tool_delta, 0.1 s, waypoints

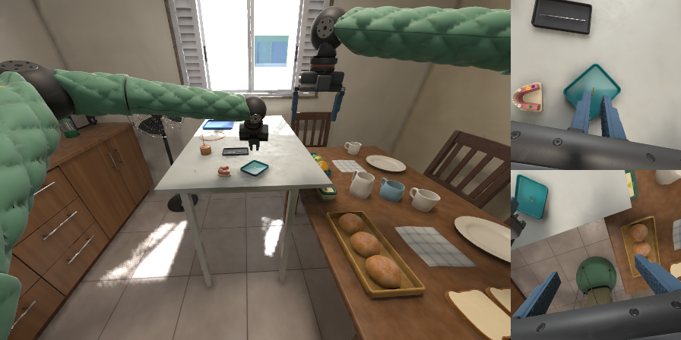R 180 132 536, 0 100 0, 100 0 -4, 110. L -4 302 688, 1 86 50, 100 1 -4, 16. Camera 429, 0 52 85, 100 0 0

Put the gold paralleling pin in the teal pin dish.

done
